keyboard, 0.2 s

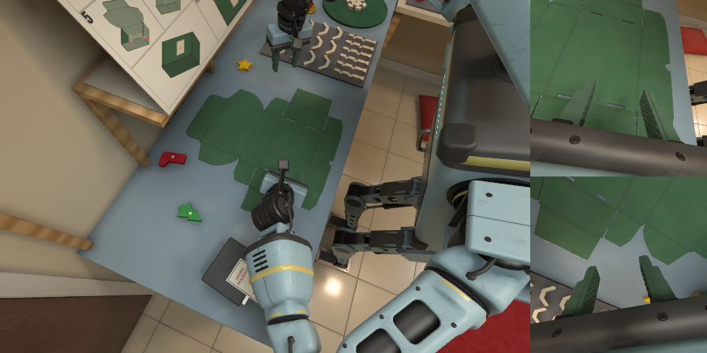R 85 547 618, 0 100 0, -94 0 -35, 50. L 108 656 312, 31 58 75, 92 0 -39, 56. Base. Camera 726, 4 91 41, 100 -5 0

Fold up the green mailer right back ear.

R> a2 f20 w14 e21 x26 L> d2 f25 w6 i2 l2
